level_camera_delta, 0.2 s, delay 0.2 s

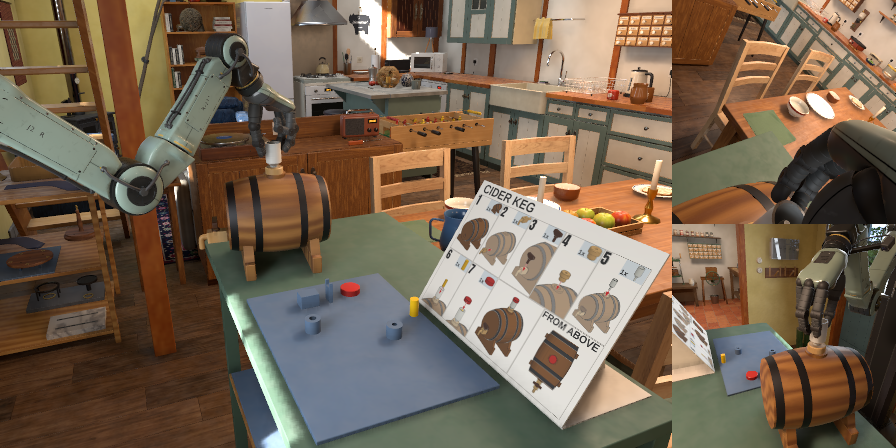R -158 264 1223, 0 100 3, 67 -2 74, 46, tips 19 23 148, 30 88 150, 8 89 150, -14 50 73. Camera 569, 0 36 93, 100 1 0

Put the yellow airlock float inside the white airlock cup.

R500500500500500500501t500499500i500501500m501500500r500498507
